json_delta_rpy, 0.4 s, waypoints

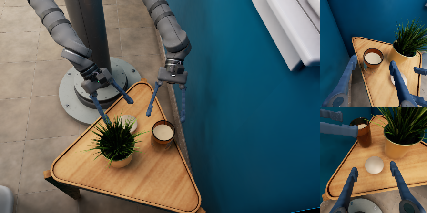R 479 10 549, 60 35 -72, 51 -86 0, 104. L 581 154 609, 74 -40 -55, -47 -88 0, 105. Camera 906 -58 1317, -44 25 -86, 35 93 9

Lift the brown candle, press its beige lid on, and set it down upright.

{"right": {"position": {"x": 36.7, "y": 22.4, "z": -49.7}, "grip": 0.78}, "left": {"position": {"x": 43.9, "y": -22.8, "z": -80.7}, "rotation": {"roll": 0.1, "pitch": 0.0, "yaw": 0.0}, "grip": 0.82}}
